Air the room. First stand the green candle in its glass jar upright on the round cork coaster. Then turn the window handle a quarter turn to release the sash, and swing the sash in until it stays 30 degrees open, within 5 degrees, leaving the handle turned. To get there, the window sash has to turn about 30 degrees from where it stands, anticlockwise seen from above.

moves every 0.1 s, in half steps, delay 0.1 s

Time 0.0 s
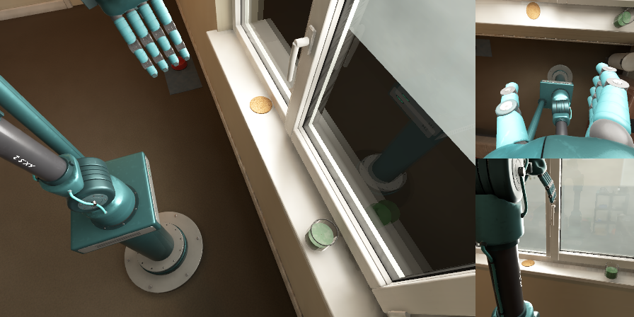C560 R461578367521597515540505409126t500424645i535574647m512574647r488574647l465574647

hold
R512510493497502499500t500503500i500496500m500496500r500496500l500496500
R532526484497504499500t500507500i500495500m500495500r500495500l500495500
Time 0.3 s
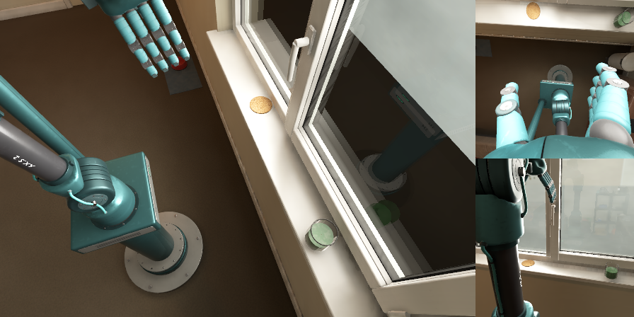C560 R461578366521597515540505409126t500424645i535574647m512573647r488573647l465573647

R558546473495506498500t500504500
R575560463492508498500t500503500i500496500m500496500r500496500l500496500
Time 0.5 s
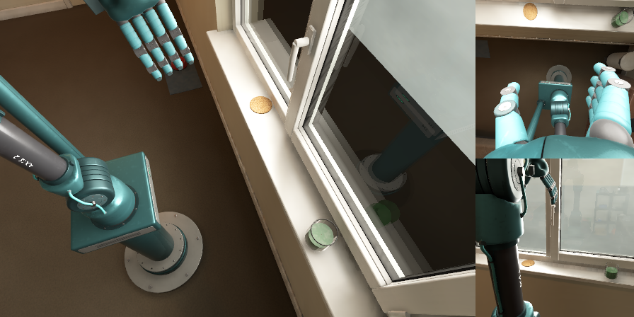C560 R466582364521597513538504408121t500429645i535569647m512569647r488569647l465569647

R587570454491508496500t500503500i500496500m500496500r500496500l500496500
R589574451491508496500i500496500m500496500r500496500l500496500
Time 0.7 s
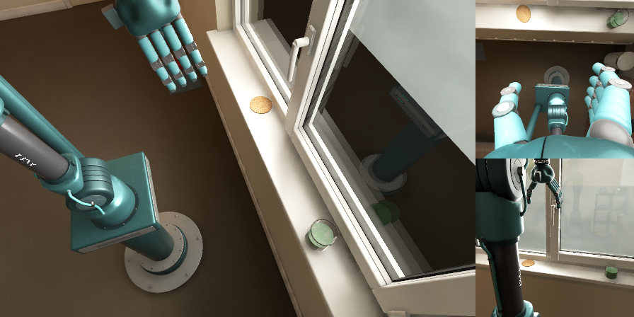C560 R472586361522597510536501407119t500430645i535567647m512567647r488567647l465567647

R588574449494508497500t500503499
R588576444495508496500t500500499i500501500m500501500r500501500l500501500
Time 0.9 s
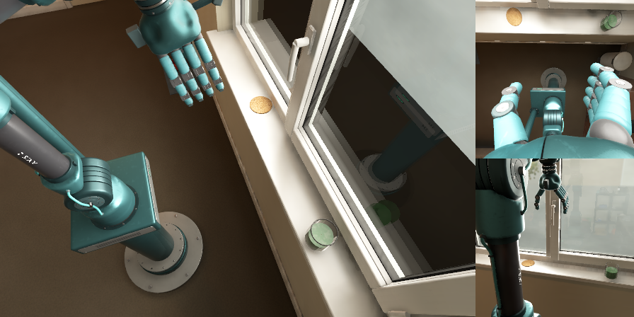C560 R480593357523597507534498406114t500432645i535564647m512564647r488564647l465564647

R587578443495508496500t500506501i500498500m500498500r500498500l500498500
R583578443497508495500t500500499i500500499m500500499r500500499l500500499
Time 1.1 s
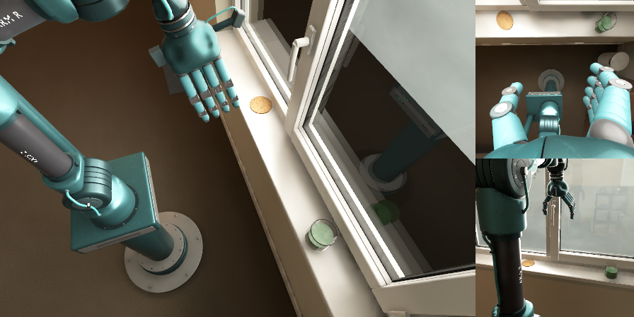C560 R488600352524597505532497405114t500432645i535565647m512565647r488565647l465565647

R583578443497508495500t500503501i500499500m500499500r500499500l500499500
R582578441499508494500t500511502i500497501m500497501r500497501l500497501
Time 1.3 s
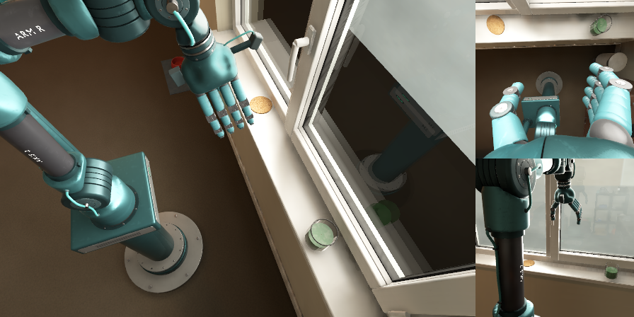C560 R496608346525597503530496405111t500434645i535563647m512563647r488563647l465563647

R580578442499506494500t500500499i500501500m500501500r500501500l500501500
R577578441499506494500t500498499
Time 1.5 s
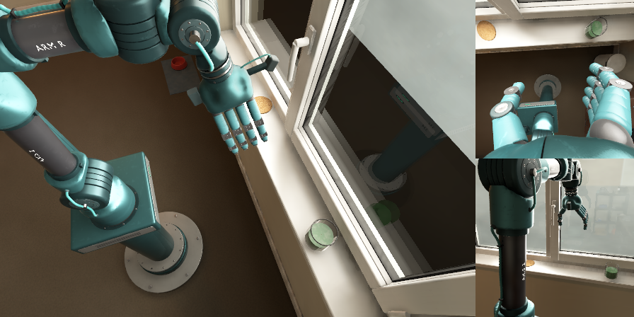C560 R504615341527596502527495404106t500438646i535562647m512562647r488562647l465562647

R576582440501506493500m500502499r500502499l500502499
R575582441501506493500
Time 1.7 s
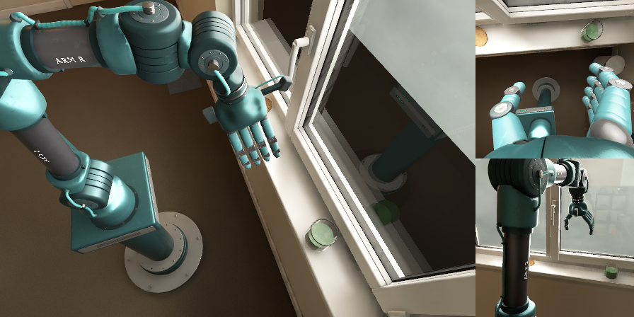C560 R511622335528596502525494403109t500436645i535564647m512564647r488564647l465564647

R574582439502506492500
R574582439502504492500
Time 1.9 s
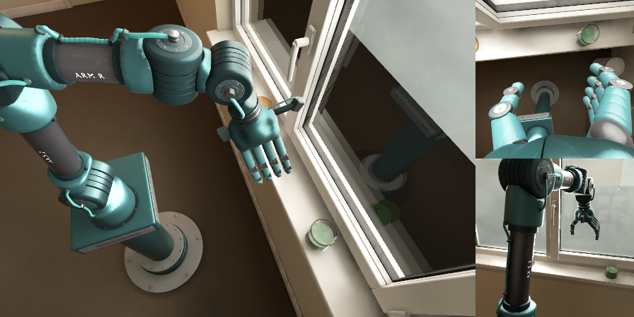C560 R518630329530595502524495403111t500434645i535564647m512564646r488564646l465564646

R571584438502504492500
R570586436504506491500
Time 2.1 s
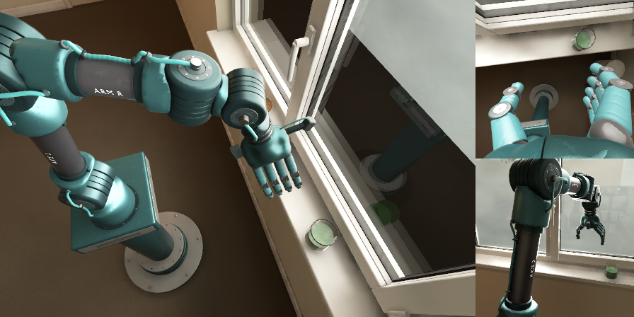C560 R525638324532595503522495403112t500434645i535564647m512564646r488564646l465564646

R565586436504506491500
R566588434506506490500
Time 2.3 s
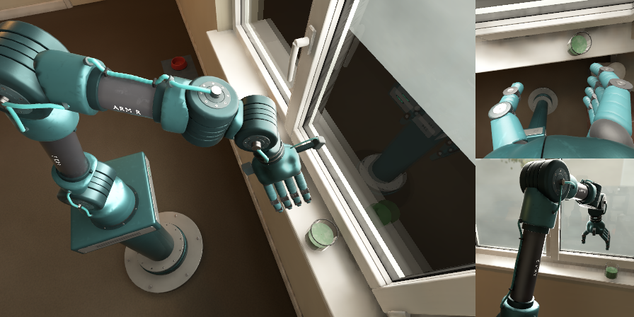C560 R533648316535594503520496402112t500434645i535564647m512564646r488564646l465564646

R563586436506504490500
R564588435506504490500
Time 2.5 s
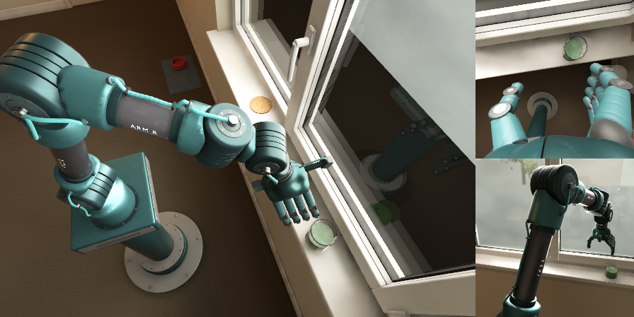C560 R537654312537593504518497402112t500434645i535564647m512564646r488564646l465564646

R559584438505504488500
R553578443503506489500
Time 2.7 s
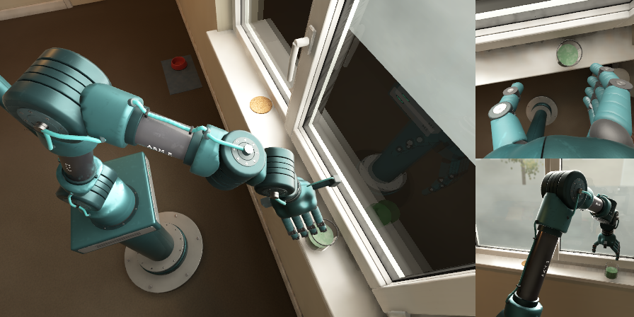C560 R543662306540592506517499402112t500434645i535564647m512564646r488564646l465564646

R543564453504504491500
R532548466503504494500
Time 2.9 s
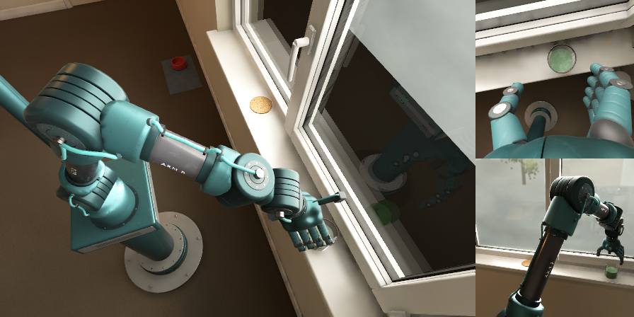C560 R548669300543590506515499401112t500434645i535564647m512564646r488564646l465564646

R518528479502502495500
R509512491
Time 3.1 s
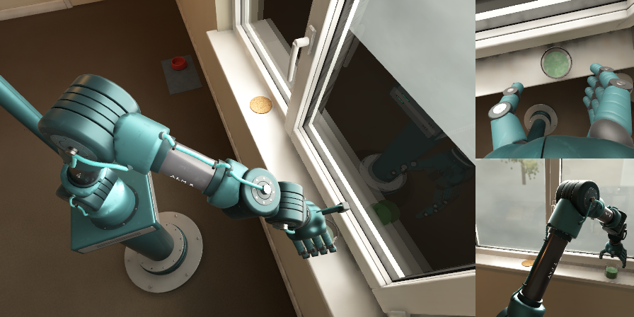C560 R551674297544589507515500401112t500434645i535564647m512564646r488564646l465564646

hold
hold
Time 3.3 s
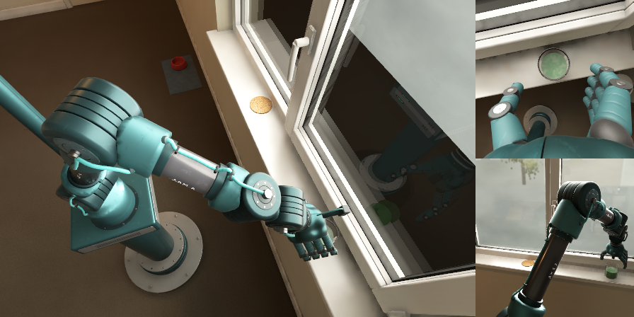C560 R551674297545589507514500401112t500434645i535564647m512564646r488564646l465564646

hold
R510520501t500503500i500498500m500497500r500497500l500497500
R521544505t500502500i500501500m500499500r500499500l500499500
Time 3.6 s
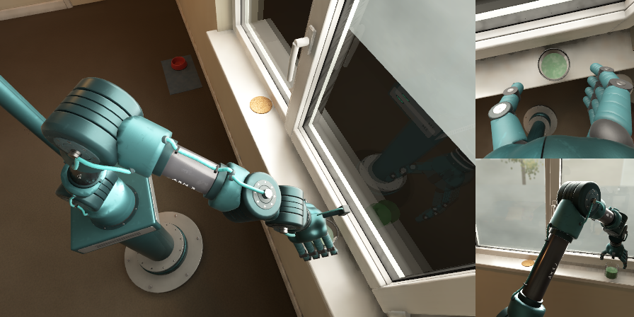C560 R551674297545589507514500401112t500434645i535564647m512564646r488564646l465564646

R536572507t500508501i500498500m500497501r500497501l500497501
R542580509t500501500i500499500m500498500r500498500l500498500
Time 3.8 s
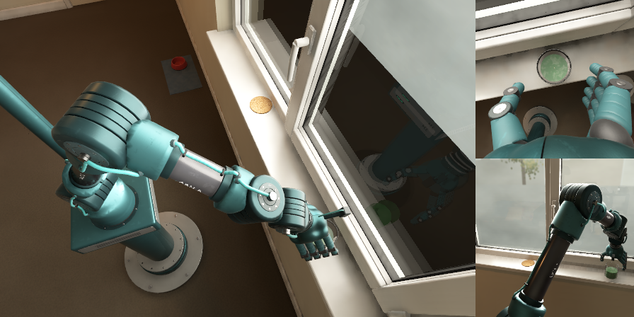C560 R554679297545589507515500401108t500436645i535564647m512563646r488563646l465563646

R542582506t500503500i500495500m500496500r500496500l500496500
R535572506t500503500i500494500m500495500r500495500l500495500
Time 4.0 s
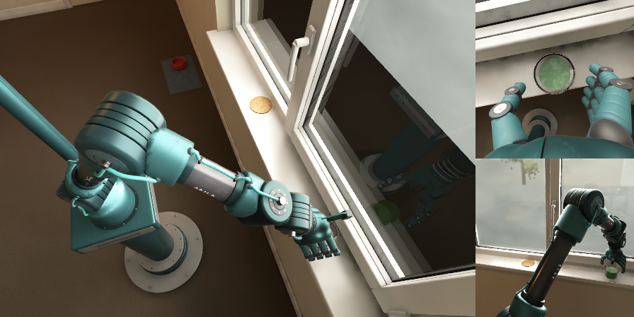C560 R558687298545589507515500401105t500438645i535562647m512561647r488561647l465561647

R528554505t500507500i500492500m500493500r500493500l500493500
R521540505t500509500i500490500m500491500r500491500l500491500
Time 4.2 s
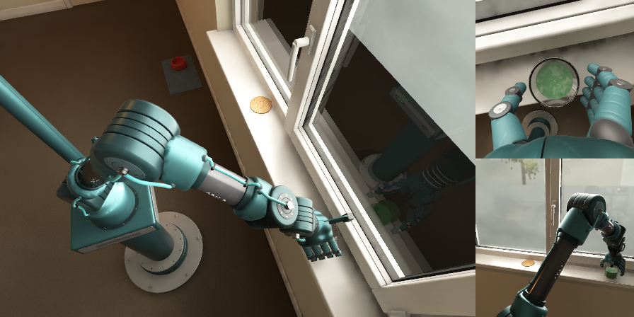C560 R561694298545589507515500401100t500440645i535558647m512558647r488558647l465558647

R510520501t500508500i500489500m500489500r500489500l500489500
R503508501t500507499i500489500m500488500r500488500l500488500
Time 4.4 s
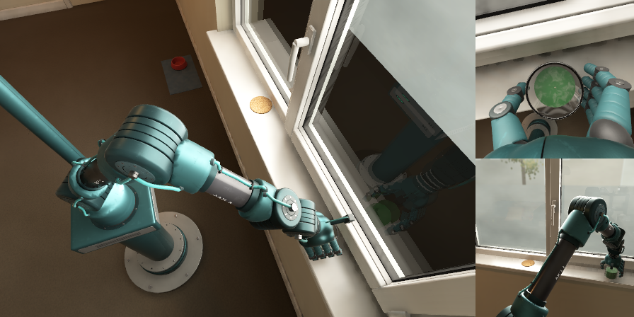C560 R563697299545589507515500401090t500444645i535552647m512552647r488552647l465552647

Rt500507499i500489500m500488500r500488500l500488500
R500500500t500507500i500489500m500489500r500489500l500489500
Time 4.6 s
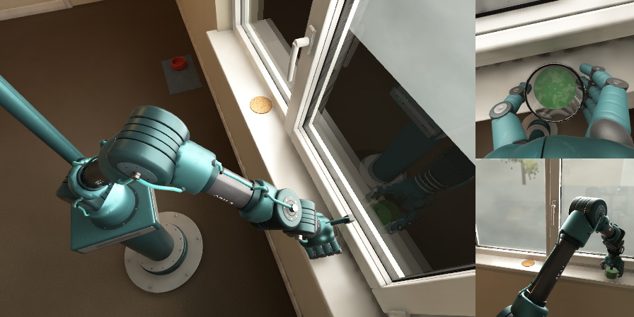C560 R563698299545589507514500401080t500447645i535546647m512545647r488546647l465545647

Rt500508500i500495500m500501500r500502500l500495500
Rt500496500i500495500r500504500l500496500
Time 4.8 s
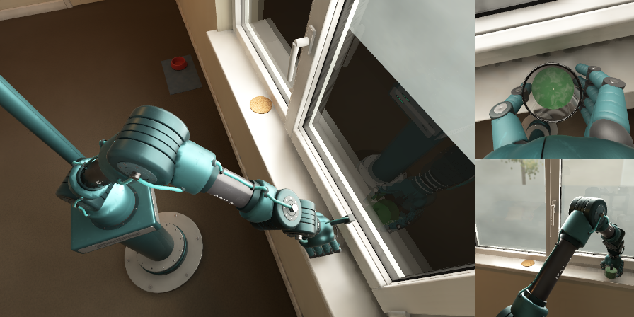C560 R563698299545589507514500401075t500449645i535539647m512541647r488542647l465539647

Rt500512500i500496500m500494500r500494500l500496500
Rt500526497i500491499m500487499r500486499l500491499
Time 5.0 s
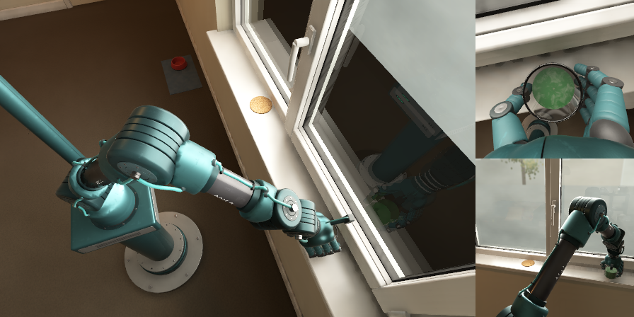C560 R563698299545589507515500401077t500449645i535538647m512544647r488545647l465537647

Rt500539493i500488498m500482498r500482498l500487498
Rt500536493
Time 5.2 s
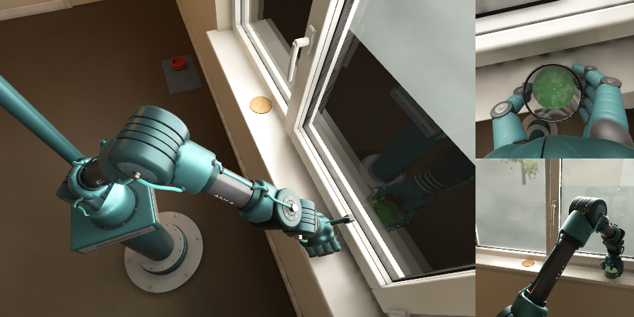C560 R563698299545589507514500401072t500452645i535533646m512542647r488543647l465535647

Rt500538491i500490498m500479497r500478497l500485497
R491490500i500492499
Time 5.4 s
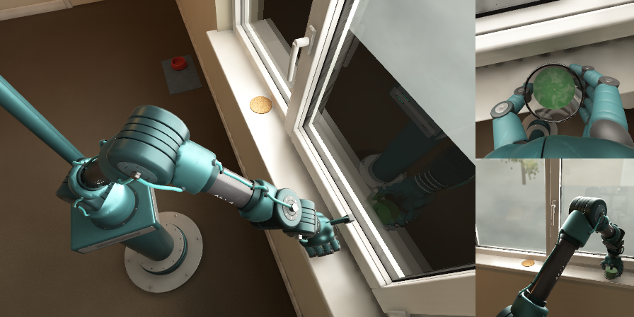C560 R563698299545589506514500401071t500453644i535530646m512542647r488543647l465535646

R474470503l500485497
R456448520500498500500m500478497
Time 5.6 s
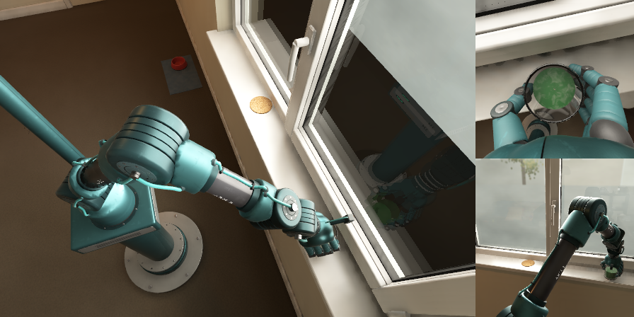C560 R562697299545589506514500401071t500453644i535529646m512542647r488543647l465535646

R442436544
R440444574500494500500
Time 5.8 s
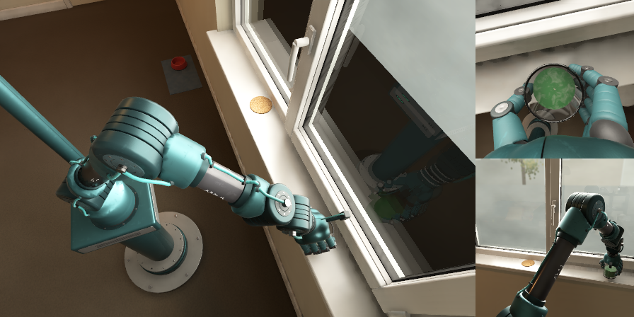C560 R558692301545589507515500401071t500453644i535529646m512542647r488543647l465535646

R448466597500494500500
R461486615500492500500
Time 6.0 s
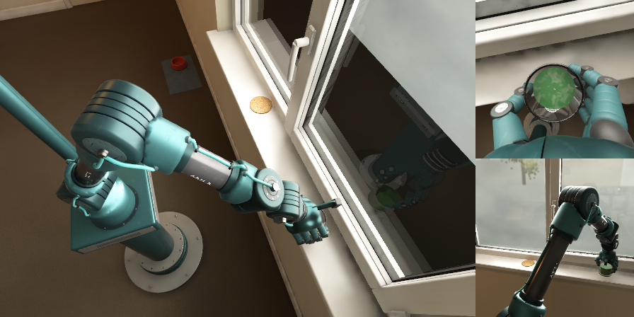C560 R552687308546589507517500401071t500453644i535529646m512542647r488543647l465535646

R466496621500492500500
R468498620500492500500
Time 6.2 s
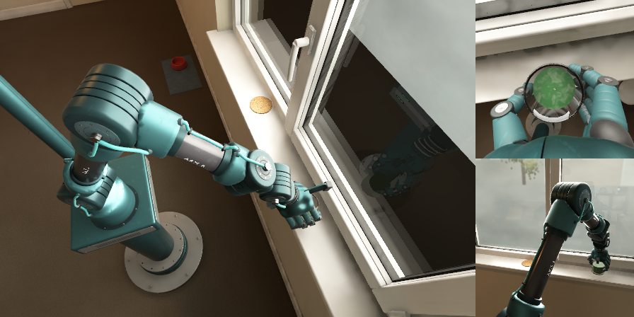C560 R549686319545589508519500402071t500453644i535529646m512542647r488543647l465535646

R467498619501492502500
R468498620501492502500
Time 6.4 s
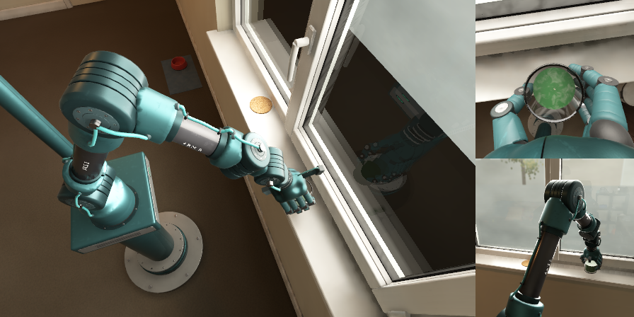C560 R546687331545589509521499402071t500453644i535529646m512542647r488543647l465535646

R468498620501492502500
R468498620500492500500
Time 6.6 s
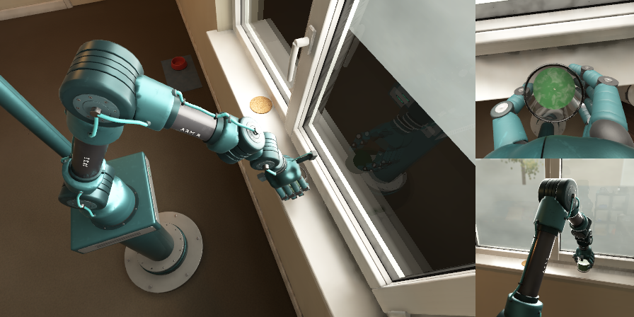C560 R543687342545589511524500403071t500453644i535529646m512542647r488543647l465535646

R467498619500492500500
R467498619502492499500
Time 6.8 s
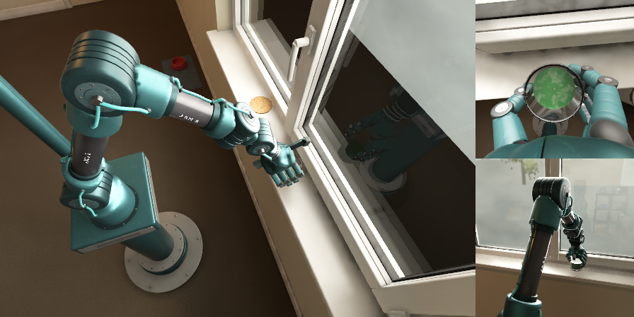C560 R540687353544589512526500403071t500453644i535529646m512542647r488543647l465535646

R467498619503492501500
R467498619501492502500
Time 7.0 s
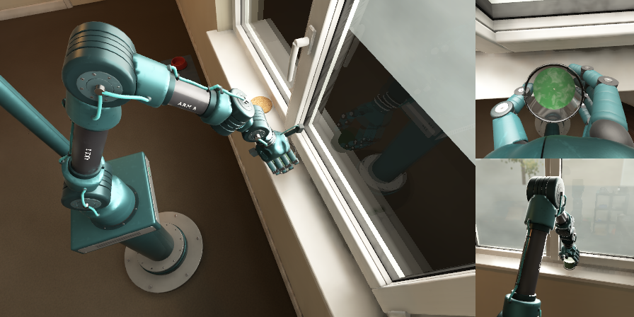C560 R537687364544589513529500404071t500453644i535529646m512542647r488543647l465535646

R468498620500492500500
R468500620500492500500
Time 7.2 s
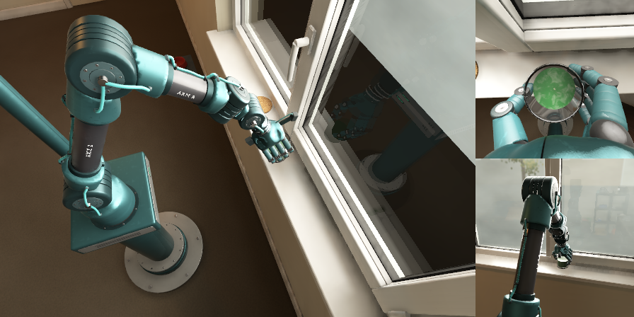C560 R534687375543589514531500405071t500453644i535529646m512542647r488543647l465535646

R467500619500492500500
R467498614500494500500
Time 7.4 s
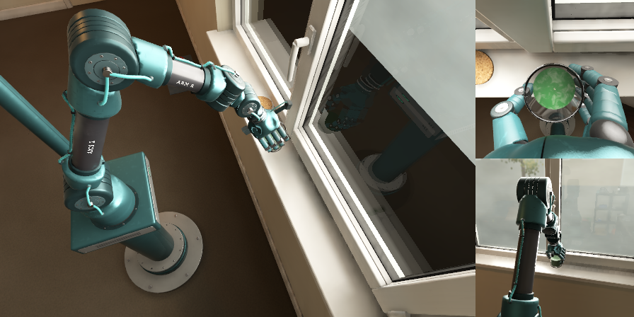C560 R531687387543589515533500406071t500453644i535529646m512542647r488543647l465535646

R471496605500494500500
R476496589502494499500
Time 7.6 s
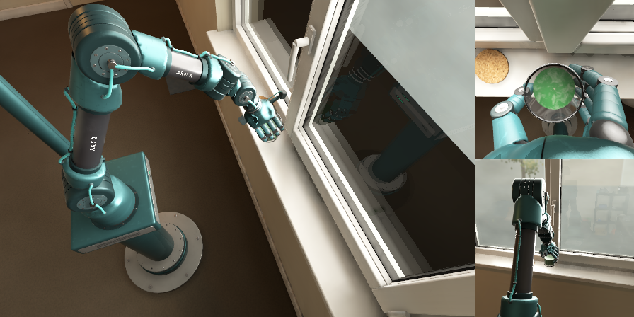C560 R528687398543589516535500406071t500453644i535529646m512542647r488543647l465535646

R483498564
R488498541
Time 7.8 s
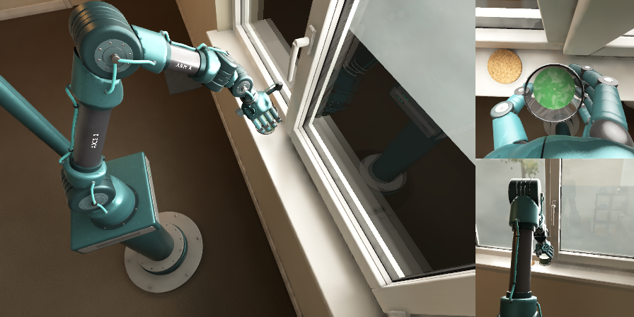C560 R526687406543589517537500407071t500453644i535529646m512542647r488543647l465535646

R495500519500498500500
hold
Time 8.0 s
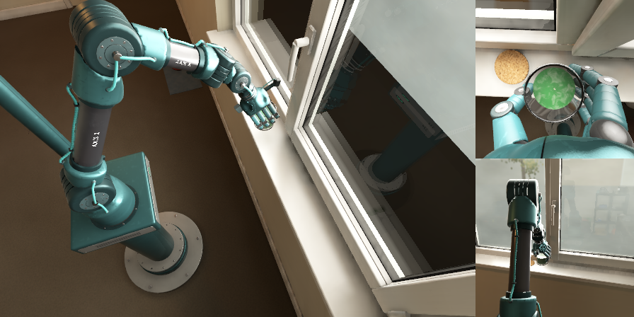C560 R525687409543589517537500407071t500453644i535529646m512542647r488543647l465535646

hold
hold
R498498526
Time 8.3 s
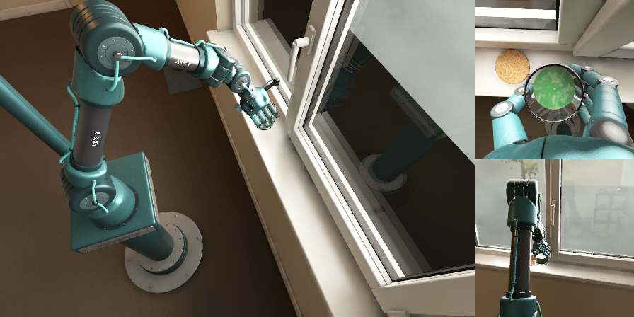C560 R525687409543589517538500407071t500453644i535529646m512542647r488543647l465535646

R499500556500498500500
R499504590500494500500
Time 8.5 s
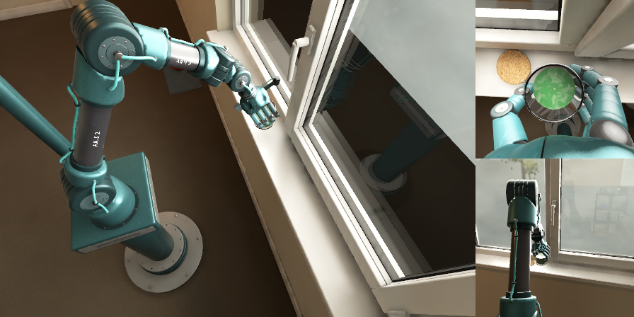C560 R525687412543589517538500407071t500453644i535529646m512542647r488543647l465535646

R502506606500494500500
R499510617500492500500
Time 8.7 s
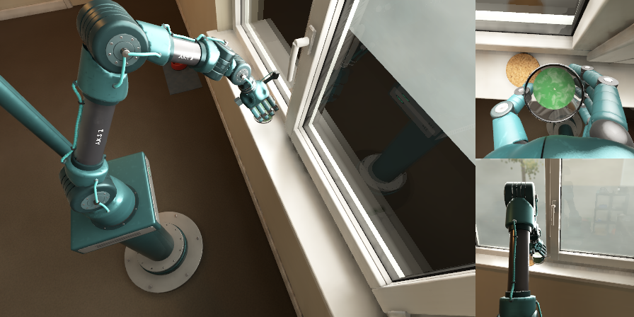C560 R525688420542589518540500408071t500453644i535529646m512542647r488543647l465535646

R497512611500494500500
R499522585
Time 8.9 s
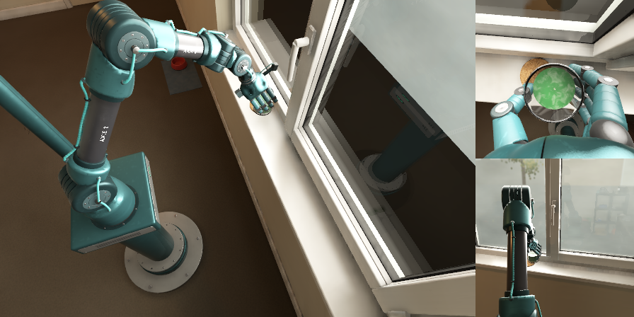C560 R525689432542589519542500409071t500453644i535529646m512542647r488543647l465535646

R500532557502496499500
R499536528
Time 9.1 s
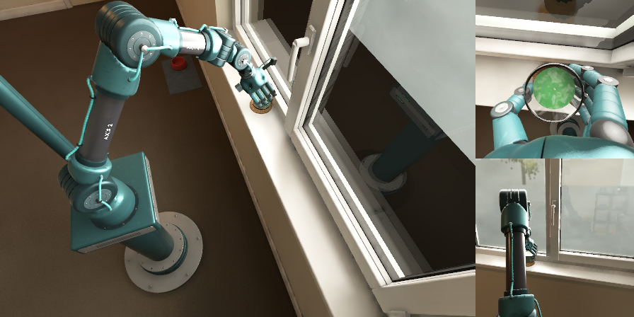C560 R525691439541589519543500410071t500453644i535529646m512542647r488543647l465535646

R499530510
R499516503
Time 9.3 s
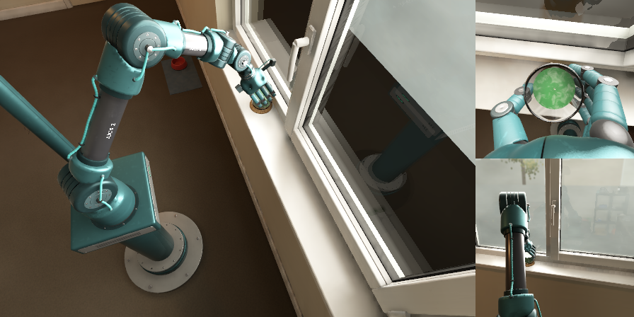C560 R525695442542589520544500410071t500453644i535529646m512542647r488543647l465535646

hold
hold
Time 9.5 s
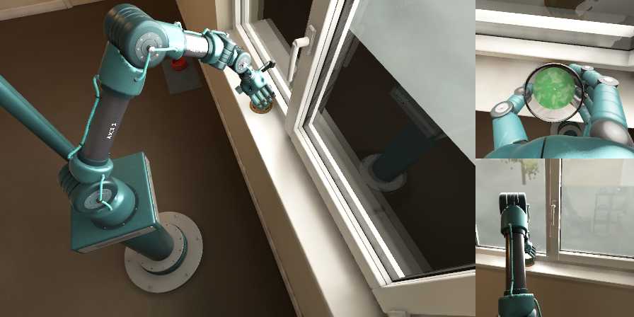C560 R525696442542589520544500410071t500453644i535529646m512542647r488543647l465535646

R499502498t500529495i500495499m500484498r500483498l500489498
Rt500510500i500498500m500494500r500494500l500496500
Rt500499500i500501500m500501500r500501500l500501500
hold
Ri500501500m500501500r500501500l500501500
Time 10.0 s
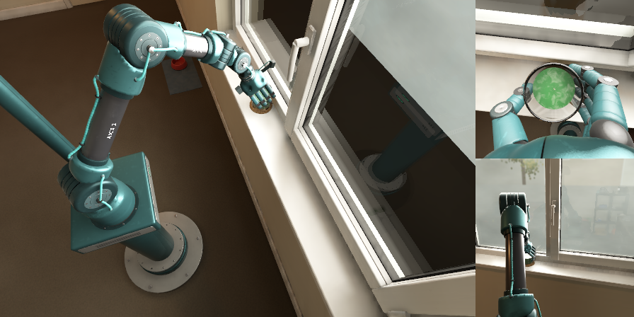C560 R525696442542589520544500410073t500451644i535530646m512542647r488544647l465535647

Rt500501500i500501500m500501500r500501500l500501500
Rt500498500i500504500m500503500r500503500l500503500
Rt500494500i500510500m500507500r500507500l500510500
